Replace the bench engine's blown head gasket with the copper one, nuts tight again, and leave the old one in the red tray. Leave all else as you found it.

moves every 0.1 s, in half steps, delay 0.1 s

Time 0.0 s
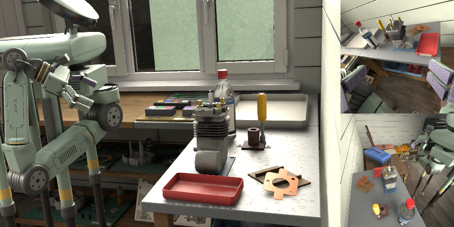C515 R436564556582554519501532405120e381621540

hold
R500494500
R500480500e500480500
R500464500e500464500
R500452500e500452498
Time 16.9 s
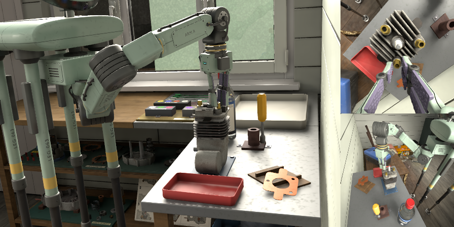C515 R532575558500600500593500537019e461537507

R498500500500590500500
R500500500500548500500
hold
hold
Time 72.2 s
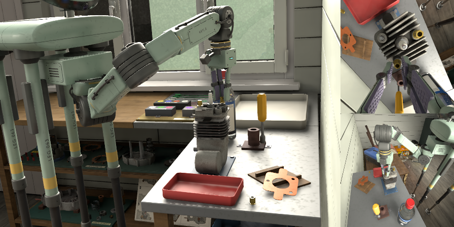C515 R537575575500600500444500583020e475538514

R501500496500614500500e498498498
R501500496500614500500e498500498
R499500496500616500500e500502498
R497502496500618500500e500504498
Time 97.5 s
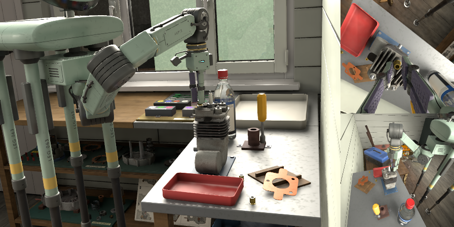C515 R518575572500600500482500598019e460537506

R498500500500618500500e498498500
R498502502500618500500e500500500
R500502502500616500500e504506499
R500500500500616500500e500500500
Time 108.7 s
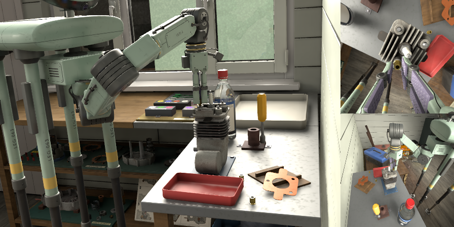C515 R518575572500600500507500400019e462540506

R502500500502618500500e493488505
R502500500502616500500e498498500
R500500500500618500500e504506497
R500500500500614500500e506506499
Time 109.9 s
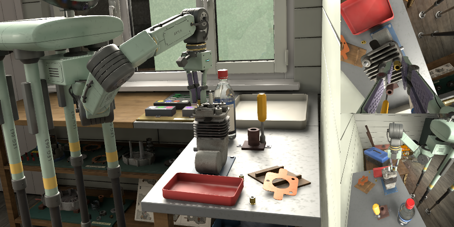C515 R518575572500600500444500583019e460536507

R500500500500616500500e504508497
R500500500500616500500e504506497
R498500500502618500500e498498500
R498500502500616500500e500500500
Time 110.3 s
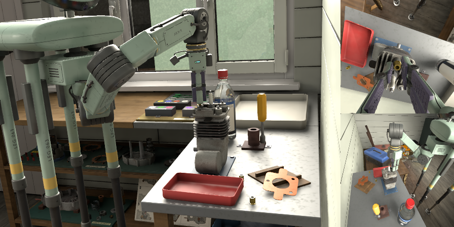C515 R518575572500600500514500599019e460537506

R500502502500614500500e502502500
R502502502500616500500e504504499
R500500500500616500500e500502498
R500500498500608500500e494492501
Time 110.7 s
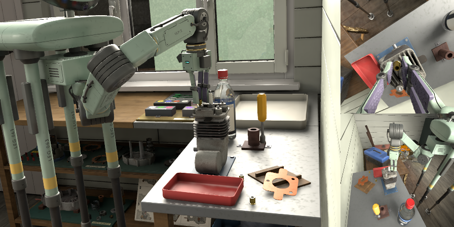C515 R518575572500600500582500557019e460537506

R502500498502570500500
R502500500502526500500
hold
hold
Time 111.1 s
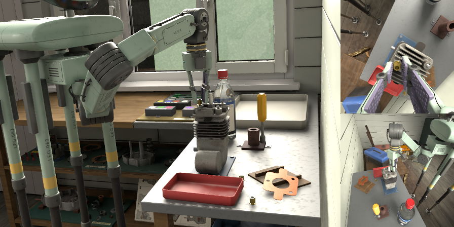C515 R518575572500600501598500518019e459536507

R500500500498464500489
R500500500498428500500
R500500500500402500500
R500500500500392500500e529544491
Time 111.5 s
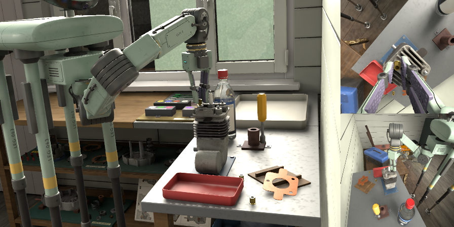C515 R518575572500600500587500550014e462540506

R502500502500386500500e516522498
R502500502500384500500e506508499
R502500502500386500500e500498500
R502500502500382500505e500498500
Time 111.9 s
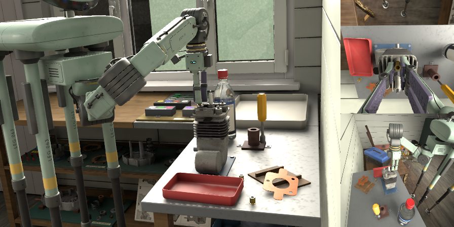C515 R518575572500600500512500599012e466546505

R500500502500386500500e502502500
R500500502500386500500e502504500
R500500502500384500500e500500500
R500500502500384500500e498498500
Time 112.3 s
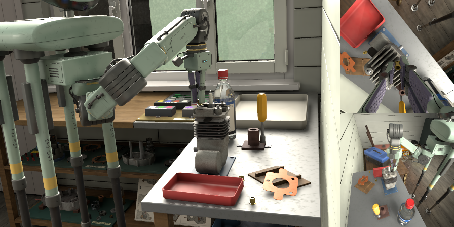C515 R518575572500600500444500583012e467546505

R500500502500382500500e500502498
R498500502500382500500e498496500
R498500502500386500500e496494501
R498500500500384500500e494494501
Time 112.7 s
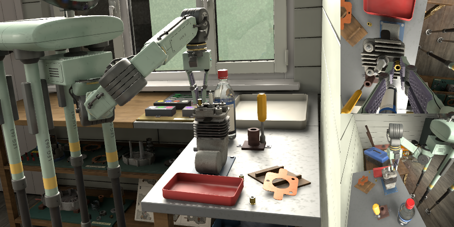C515 R518575572500600500401500513012e467546505

R498500500500384500500e496496501
R498500500500384500500e502502500
R498500500500382500500e504504499
R500500500500382500500e500500500
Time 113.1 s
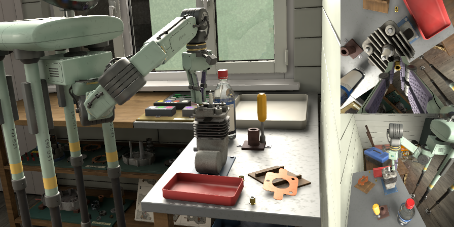C515 R518575572500600500424500435012e466546505

R500500498500384500500e498498500
R500500498500386500500e500502500
R500500498500386500500e504506499
R500500498500384500500e506508499
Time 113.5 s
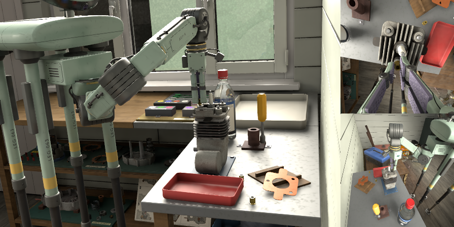C515 R518575572500600500496500400012e466546505

R500500498500384500500e512516498
R502500498500394498500e524532498
R502500498500430498500
hold
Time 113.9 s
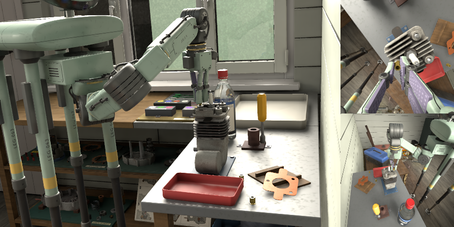C515 R518575572500600500568500427012e469550504

hold
hold
R502500498500536500510
R500500498500572500507e468460501
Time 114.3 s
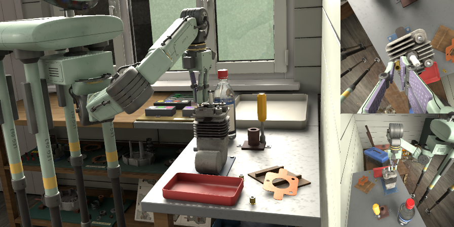C515 R518575572500600500570500429012e471552504

R498500498500598500500
R498500500500610500500e451436510
R502500500500616500500
R502500502500614500500e475464510
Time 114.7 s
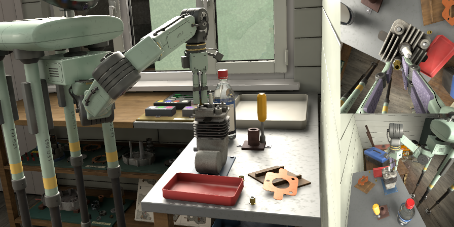C515 R518575572500600500506500400022e463542505

R500500502500616500500e494490503
R500500500500614500500e500500500
R502500500500616500500e504506497
R502500500500616500500e502504498
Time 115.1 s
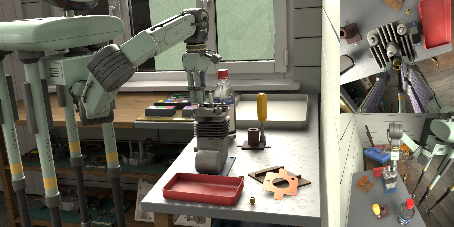C515 R518575572500600500430500428019e460537506

R500500500500614500500e498498500
R500500500500614500500e498498500
R500500500500616500500e498498500
R500500498500616500500e496496501
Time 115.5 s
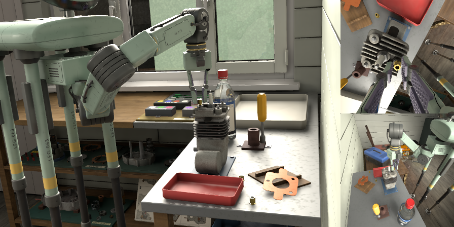C515 R518575572500600500400500503019e460537506

R500500498500616500500e498502498
R500500500500614500500e502504498
R500500500500614500500e502504498
R498500500500616500500e500500500
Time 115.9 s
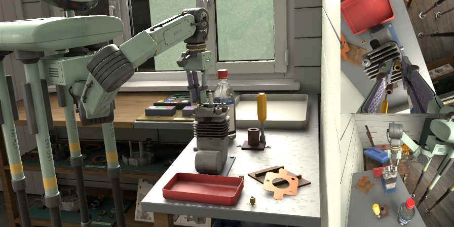C515 R518575572500600500435500576019e460537506

R498500500500616500500e496496501
R500500502500616500500e498498500
R500500502500614500500e500502498
R500500502500618500500e502504498
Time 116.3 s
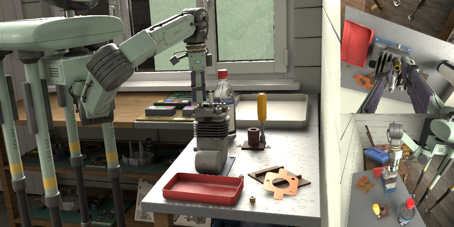C515 R518575572500600500523500597019e460537506

R500500500500616500500e500500498
R500502500500614500500e504506497
R500500500500614500500e500502498
R502500500502608500500e500502500
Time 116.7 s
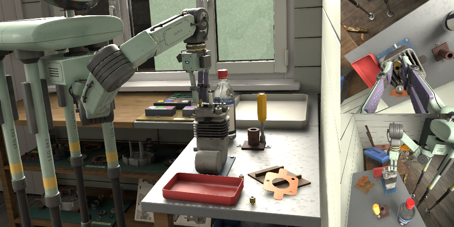C515 R518575572500600500582500558019e460537506

R502500498500572500500
R500500498500526500500
R500500500
hold
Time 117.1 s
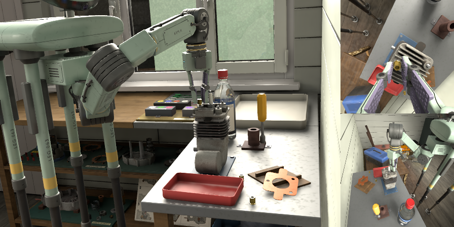C515 R518575572500600500598500519019e460537507

R500500500500494500490
R500500500500466500500
R500500500500430500500
R500500500500404500500
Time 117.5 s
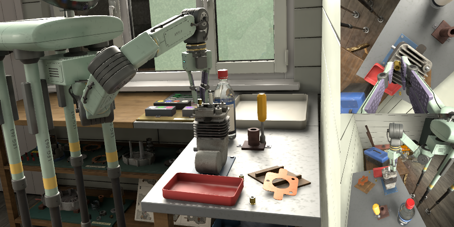C515 R518575572500600500594500535013e461538506

R502500502500392500500e529538493
R502500502500384500500e512514498
R502500502500384500497e504504499
R502500502500384500497e504504499
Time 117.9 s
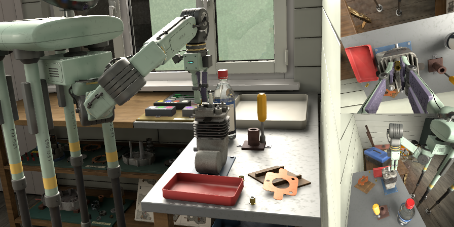C515 R518575572500600500542500591012e466546505

R502500502500382500497e500500500
R500500502500384500505e498498500
R500500502500384500500e494492501
R500500502500382500500e498496500
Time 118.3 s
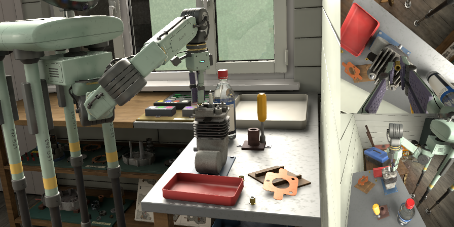C515 R518575572500600500461500592012e467546505

R500500502500386500500e500500500
R500500502500382500500e498500498
R498500502500382500500e498498500
R498500502500386500500e502502500
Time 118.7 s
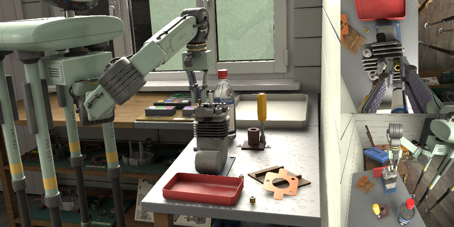C515 R518575572500600500405500532012e466545505

R498500500500384500500e504504499
R498500500500382500500e500500500
R498500500500384500500e498498500
R498500500500386500500e500502500
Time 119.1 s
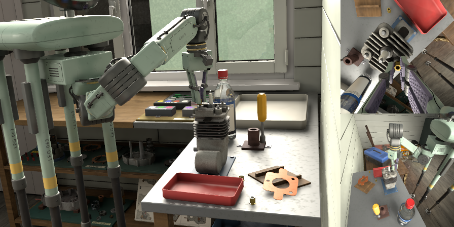C515 R518575572500600500412500452012e467546505

R498500500500382500500e502504500
R500500498500384500500e500500500
R500500498500384500500e498498500
R500500498500384500500e502502500
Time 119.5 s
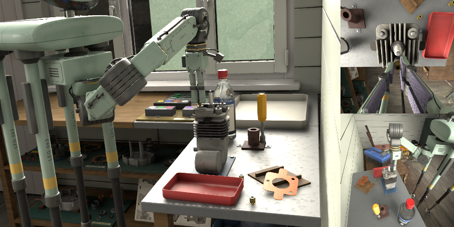C515 R518575572500600500476500403012e467546505

R500500498500382500500e504506499
R500500498500384498500e518526497
R502500498500390498500e524534498
R502500498500432500500
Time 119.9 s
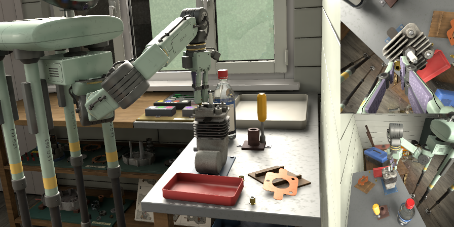C515 R518575572500600500564500423012e470550504

R502500498500474500500e504504501
hold
hold
R500500498500546500510e480474501
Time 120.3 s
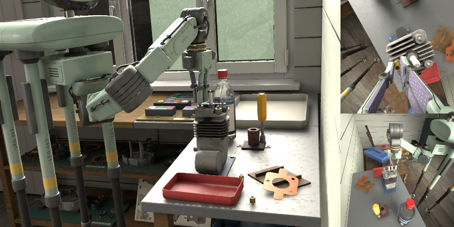C515 R518575572500600501573500431012e470551504

R500500498500590500507
R498500498500612500500e451436508
R498500500500614500500
R498500502500614500500e469458509
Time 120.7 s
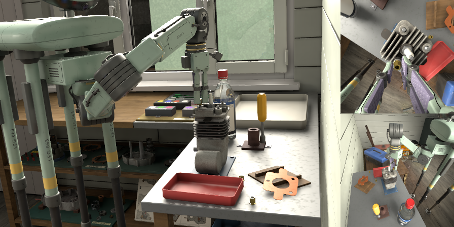C515 R518575572500600500520500402019e464543505

R500500502500616500500e489482506
R500502502500614500500e494492503
R500502502500616500500e502500502
R501500504500616500500e504502499
